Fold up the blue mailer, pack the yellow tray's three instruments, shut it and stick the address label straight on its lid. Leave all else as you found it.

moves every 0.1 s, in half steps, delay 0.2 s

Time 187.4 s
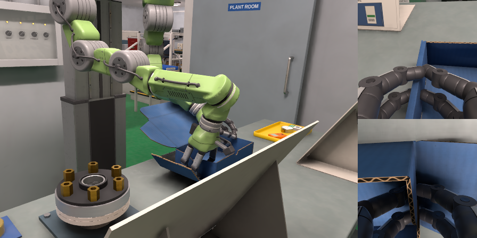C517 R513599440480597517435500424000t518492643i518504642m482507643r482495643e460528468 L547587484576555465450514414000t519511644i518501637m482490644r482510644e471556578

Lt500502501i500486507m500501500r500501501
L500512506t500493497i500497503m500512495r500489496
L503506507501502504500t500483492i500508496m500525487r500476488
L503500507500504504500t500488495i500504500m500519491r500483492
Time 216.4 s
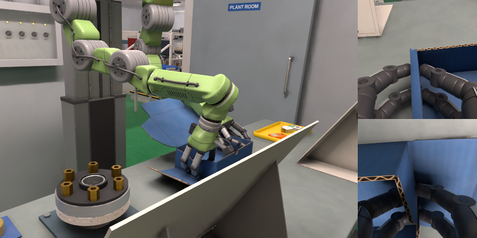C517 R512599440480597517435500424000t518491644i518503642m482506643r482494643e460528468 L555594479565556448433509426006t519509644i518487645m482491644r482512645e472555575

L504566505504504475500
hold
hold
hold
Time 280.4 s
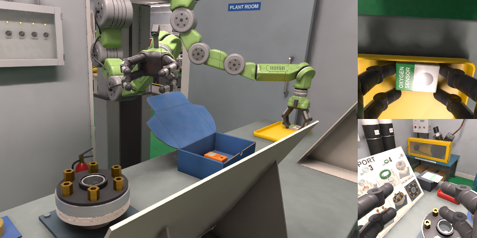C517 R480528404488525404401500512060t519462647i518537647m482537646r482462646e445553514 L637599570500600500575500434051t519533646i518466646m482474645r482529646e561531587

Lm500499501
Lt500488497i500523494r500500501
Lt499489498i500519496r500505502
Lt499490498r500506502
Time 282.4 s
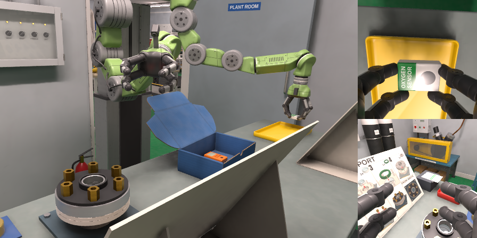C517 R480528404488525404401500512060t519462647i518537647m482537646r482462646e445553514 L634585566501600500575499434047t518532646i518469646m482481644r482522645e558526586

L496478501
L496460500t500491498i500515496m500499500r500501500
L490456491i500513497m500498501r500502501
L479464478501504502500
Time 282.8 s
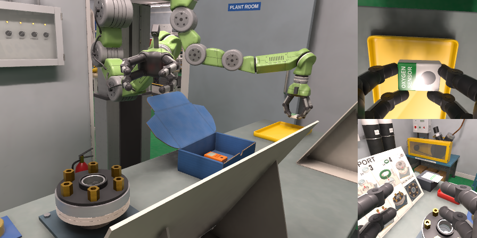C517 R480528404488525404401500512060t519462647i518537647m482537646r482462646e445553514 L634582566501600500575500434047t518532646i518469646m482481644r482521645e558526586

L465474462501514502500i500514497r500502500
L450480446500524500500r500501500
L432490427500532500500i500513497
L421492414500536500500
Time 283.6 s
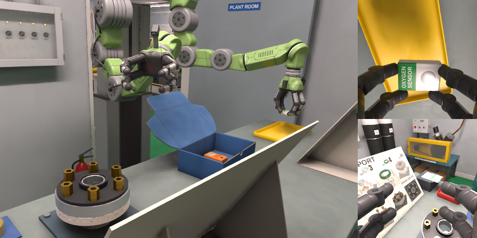C517 R480528404488525404401500512060t519462647i518537647m482537646r482462646e445553514 L613575543501600500550500414047t518532646i518469646m482480644r482523645e546526578

L416496407498538501500t500489497i499516496m499501500r499499500
L416494407498538501500t500488497r499498500
L415496408500538500500m499502500
L416494405500536500500m499501500
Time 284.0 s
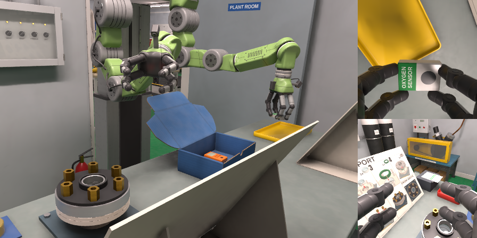C517 R480528404488526404401500512060t519462647i518537647m482537646r482462646e445553514 L596574523501600500525500403046t518532646i518470646m482481644r482522645e538526571

L416496405499536503500t500489498r499501501
L416494405499538503500t500490498i499515497m499499500r499502501
L416494407498538501500
L416494407498538501500t500491498i499514497m499497501r499501500
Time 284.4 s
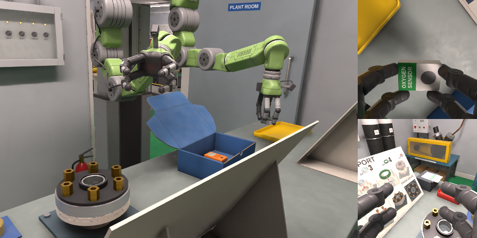C517 R480528404488526404401500512060t519462647i518537647m482537646r482462646e445553514 L579573503500600501499501400046t518532646i518470646m482482644r482521645e532525563

L416496407498538501500
L416494407498536501500
L416494407498536501500t500490498i499514497m499501500r499501500
L417494409498536501500i499514497m499501499r500494498
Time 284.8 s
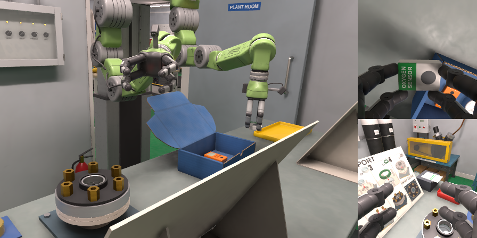C517 R480528404488526404401500512060t519462647i518537647m482537646r482462646e445553514 L562573483500600501472501404047t519532646i518469646m482480645r482522645e527522552

L428498420498534501500
L439504433496530501500
L457516452496522500500
L472528470496512500500
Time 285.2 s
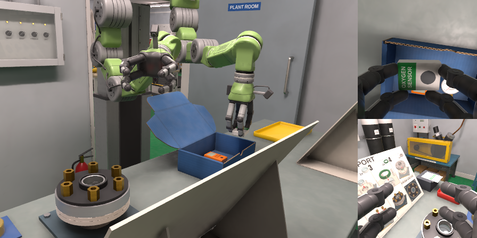C517 R480528403488526404401500512060t519462647i518537647m482537646r482462646e445553514 L546573465500600502449502414047t519532646i518469646m482481644r482518644e522516538

L486550486498506501500i499515496m499499500
L495570498498502501500
L501576502
L503570503
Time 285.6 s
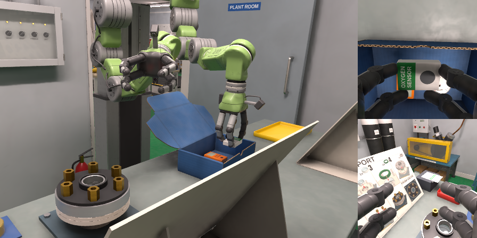C517 R480528404488526404401500512060t519462647i518537647m482537646r482462646e445553514 L540580458500600501441501419049t519533646i518468646m482480644r482517643e519516532

L503552503t500488497i499518495m499501500
L502538506i499519495m499502500r500498499
L501528504t500487497i499519495m499502500
L500526504t500489498i499515497m499501500
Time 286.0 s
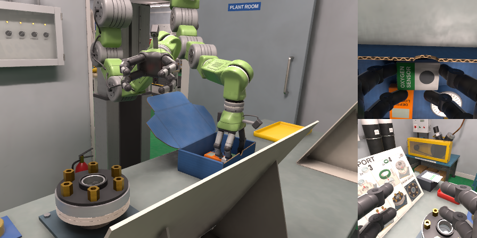C517 R480528403488526404401500512060t519462647i518537647m482537646r482462646e445553514 L540594458500600501441501419050t519533646i518468646m482480644r482517643e519521532

L500516504t500496499i500505499r500501500
L500508504t500501500i500499500m500498500r500502501
Lt500501500i500499500m500497500r500503501
Lt500501500i500499500m500497500r500503501
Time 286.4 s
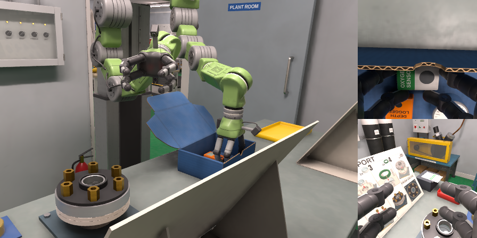C517 R480528403488526404401500512060t519462647i518537647m482537646r482462646e445553514 L540598458500600500442500419051t519534646i518467646m482481644r482516643e519523532

Lt500501500
Lt500502500i500498500m500497500r500503500
Lt500503500i500497500m500496500r500503500
Lt500502500i500498500r500503500
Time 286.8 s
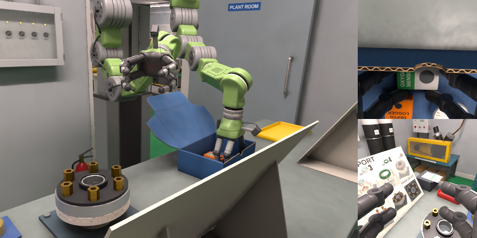C517 R480528403488526404401500512060t519462647i518537647m482537646r482462646e445553514 L540599458500600500442500419055t519536647i518465646m482479644r482519644e519523532

Lt500499500i500501500
Lt500499500i500501500m500497501r500503501
Lt500501500i500498500m500489502r500512502
Lt500501500m500489502r500514502
Lm500491501r500512501
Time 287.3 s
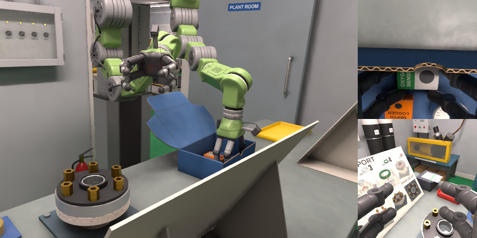C517 R480528403488526404401500512060t519462647i518537647m482537646r482462646e445553514 L540599458500600500442500419057t519537647i518464646m482475644r482522644e519523532

Lm500495501r500507501
Lr500504501
Lt500501500i500499500m500497500r500504501
Lm500498500
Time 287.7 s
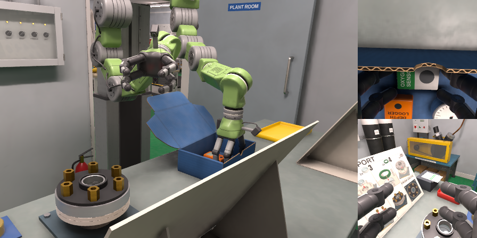C517 R480528403488526404401500512060t519462647i518537647m482537646r482462646e445553514 L540599458500600500442500419060t519538647i518462646m482464646r482536646e519523532

Lr500503500
hold
Lr500502500
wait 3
Lr500499500
L502498506
hold
L500498506
hold
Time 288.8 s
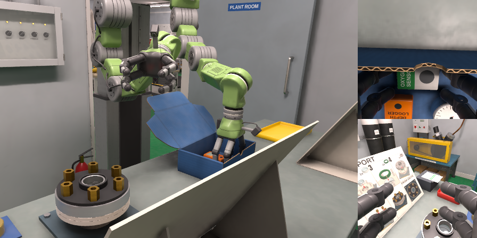C517 R480528403488526404401500512060t519462647i518537647m482537646r482462646e445553514 L540599458500600500442500419061t519539647i518461646m482461646r482540647e519523532

hold
hold
R506500511505500496500t500502500i500499500m500499500r500501500 L501482502t500498500i500502500m500502500r500498500
R514502520510502492500t500504500i500494500m500495500r500506500 L503462501t500497500i500504500m500504500r500496500
R524506531515504488500t500502500i500498500m500498500r500502500 L503446501t500493499i500511499m500511499r500489499
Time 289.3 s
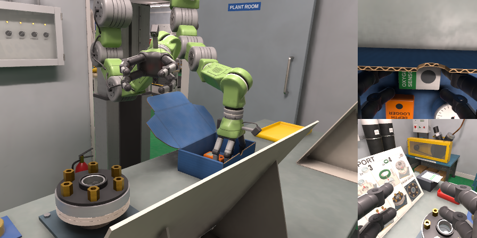C517 R480528403488526404401500512060t519462647i518537647m482537646r482462646e445553514 L540599459500600500442500419061t519539647i518461646m482461646r482540647e519523532

R532508539520504484500t500504499i500494499m500494499r500506499 L502438506t500490499i500514498m500514498r500486498
R539510547525504480500t500509498i500488498m500488498r500512498 L500418504t500498500i500501500m500501500r500498500
R545514552530506476500t500502500i500497500m500498500r500502500 L500402506i500496501
R549514557531506474500i500503501m500503501r500497501 L504408516500496500500
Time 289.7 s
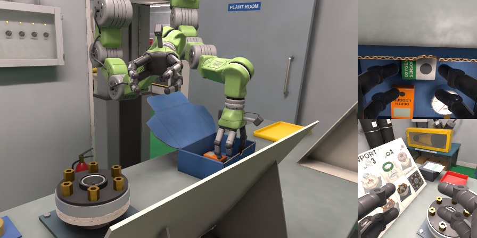C517 R484530409489536407401507514053t519465647i518534646m482534646r482466646e447551513 L541589458500600500442500419045t519532646i518471645m482471646r482530646e519521533

R549514558533506473500 L513426529498490501500
R549516558533506473500 L524452553494474500500
R549516558534506472500 L534468575487456499500
R550514560534506472500 L543480599484442497500
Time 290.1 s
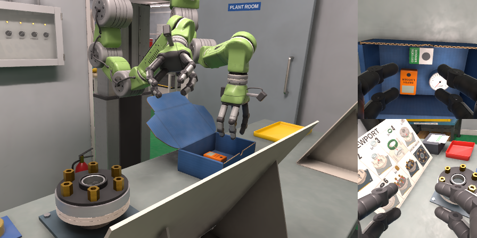C517 R494534420493556417404520521048t519468646i518532647m482532646r482468646e452547512 L542572461500600498444499417050t519533646i518467646m482467646r482533647e519516536

R548514561533506473500 L551484613482436498500
R548516559533506473500 L553488619480434499500
R549518557533506473500 L553490619480434499500
R549518557534506472500 L552492617482434498500
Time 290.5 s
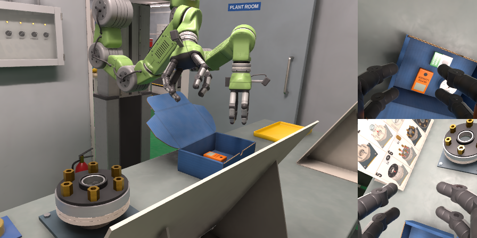C517 R505538432503574433411532532049t519468646i518533647m482533646r482467647e456542510 L550566478505599487477488403050t519533646i518467646m482467646r482533647e519527555

R546520555534506472500 L552492617482434498500
R546518553533504473500 L552492617482434498500
R543518552531504476500 L552490617482434498500
R539514547528504477500 L550490612482436498500
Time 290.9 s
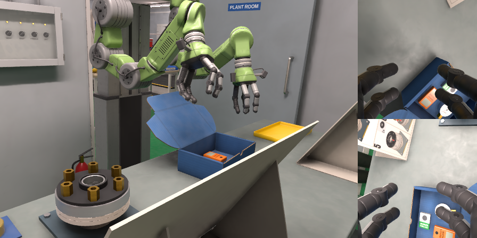C517 R515543444515586451420540544049t519468646i518533647m482533646r482467647e459540509 L561564502514596476522473406050t519533646i518467646m482467646r482533647e515538576

R532514541525504480500 L547492604484440497500
R524510531518504485500 L538494584489452498500
R517508522513502489500 L527496560491464499500
R508502510 L514498533496480500500
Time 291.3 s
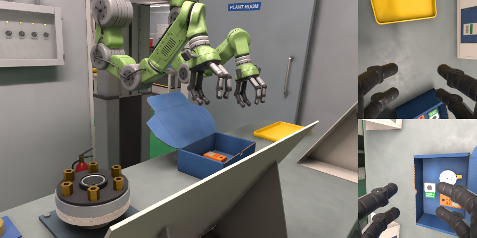C517 R524546454528590468428542555049t519468646i518533647m482533646r482467647e460541508 L572561524527592472559461430050t519533646i518467646m482467646r482533647e510544590

R501500504503500497500e496492501 Le488484513
Le491482510
hold
hold
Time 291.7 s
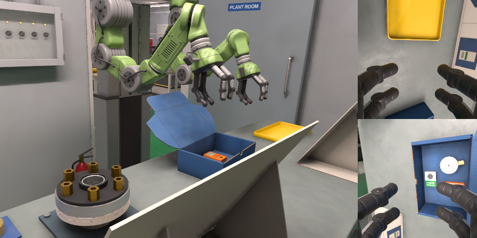C517 R527547457532591473430542558049t519468646i518533647m482533646r482467647e460542508 L576561532532591472570458442050t519533646i518467646m482467646r482533647e508546593

R498496501
R498488501e502500499 L498490501e498484501
R498472501e502472499 L498472501e498468501
R498456501e500454500 L499456503e498456501
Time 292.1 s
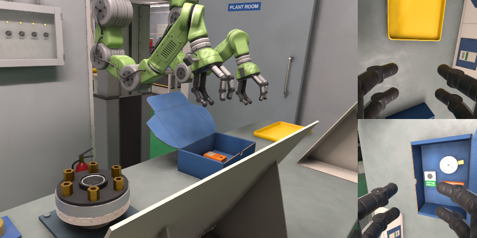C517 R526547457533591473430542558049t519468646i518533647m482533646r482467647e459541508 L576561532532591473569458442050t519533646i518467646m482467646r482533647e507544594

R496450501e500446500 L499450503e500450500
R497454503e500452500 L497454503e500454500
R499464503e504466499 L498464501e502466499
Re504484499 L498482501e504484499
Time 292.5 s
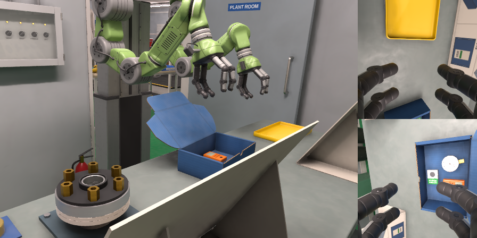C517 R526540457533591473431542558049t519468646i518533647m482533646r482467647e459534508 L576553532532591473569458442050t519533646i518467646m482467646r482533647e507536594

R500494500 Le502498499
hold
hold
hold
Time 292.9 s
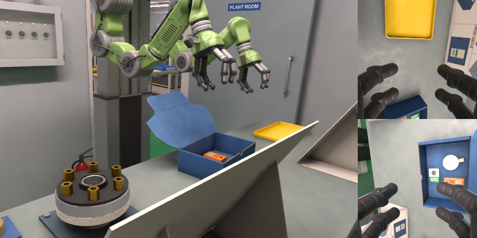C517 R527535457533591473430542558049t519468646i518533647m482533646r482467647e459529508 L576549532532591473569458442050t519533646i518467646m482467646r482533647e507532594

hold
B497495501
B491486502
B484475504
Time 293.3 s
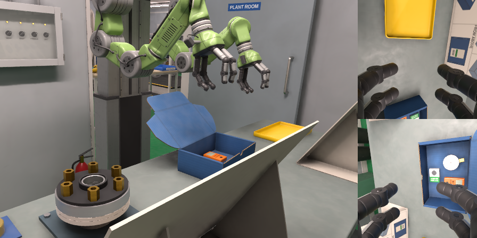C517 R527535457533591473430542558049t519468646i518533647m482533646r482467647e459529508 L576549532532591473569458442050t519533646i518467646m482467646r482533647e507532594

B478465506
B473456507
B468449508
L495496498 B465445509
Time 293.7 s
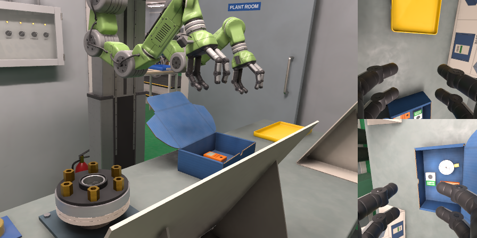C517 R519535456532591473430542557049t519468646i518533647m482533646r482467647e450529506 L568549531532591473570458443050t519533646i518467646m482467646r482533647e496532592

B464443510
B465443509
B466446509
B469451508
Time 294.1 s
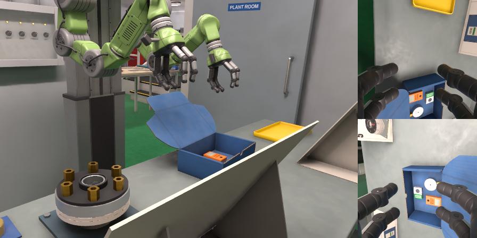C517 R495535449534591474429542556049t519468646i518533647m482533646r482467647e427529498 L542548526533591474571458444050t519533646i518467646m482467646r482533647e471532586

B473457507
B479465506
B485475504
B491486502
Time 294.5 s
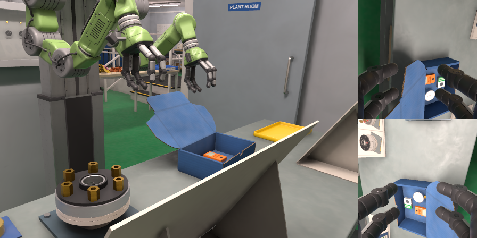C517 R475535443534591475427542554049t519468646i518533647m482533646r482467647e405529491 L519548521534591475573458446050t519533646i518467646m482467646r482533647e448532579

hold
hold
hold
hold
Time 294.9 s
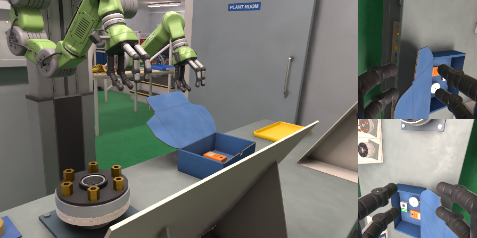C517 R467535441535590476427543553049t519468646i518533647m482533646r482467647e398529488 L512548519534591475573458446050t519533646i518467646m482467646r482533647e440532577

hold
hold
hold
hold
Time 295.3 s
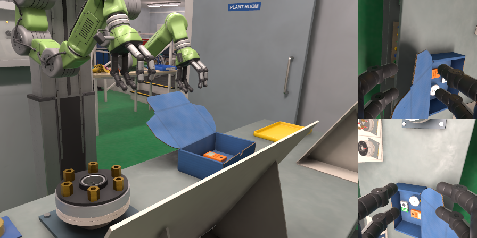C517 R469535442534591475427542553049t519468646i518533647m482533646r482467647e398529488 L513549520534591475573458447050t519533646i518467646m482467646r482533647e440532577

hold
hold
R502514516499500498500 L496520500497500497500
R499532532497500497500 L490540497495498491500
